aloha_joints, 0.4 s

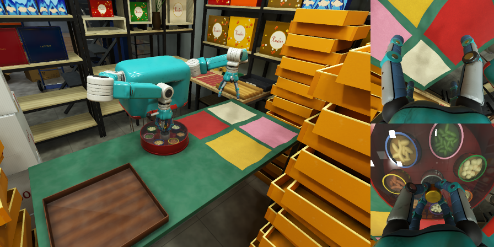R joints 102 50 -87 128 -82 76 141, 334 -117 73, 0 -1 -100, -72 70 -1, 16, tips 0 -13 123, 16 0 123, 0 16 123, -14 0 123. L joints 90 80 -57 119 -68 101 -27, 381 290 209, 0 0 -100, 0 -100 0, 126, tips 0 73 123, 73 0 123, 0 -73 123, -73 0 123. Torso joints 322. Base. Camera 1097 -560 648, -68 52 -52, 59 81 4
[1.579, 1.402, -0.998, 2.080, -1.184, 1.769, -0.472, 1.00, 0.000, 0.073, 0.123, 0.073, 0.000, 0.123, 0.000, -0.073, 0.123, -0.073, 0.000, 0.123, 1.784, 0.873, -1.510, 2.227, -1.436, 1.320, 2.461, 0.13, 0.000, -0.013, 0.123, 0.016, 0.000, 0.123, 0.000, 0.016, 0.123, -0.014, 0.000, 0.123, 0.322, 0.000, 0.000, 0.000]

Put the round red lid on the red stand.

[1.580, 1.402, -0.997, 2.080, -1.183, 1.770, -0.472, 1.00, 0.000, 0.073, 0.123, 0.073, 0.000, 0.123, 0.000, -0.073, 0.123, -0.073, 0.000, 0.123, 1.783, 0.878, -1.508, 2.228, -1.431, 1.319, 2.459, 0.20, 0.000, -0.019, 0.124, 0.020, 0.000, 0.124, 0.000, 0.021, 0.123, -0.017, 0.000, 0.123, 0.321, 0.000, 0.000, 0.000]
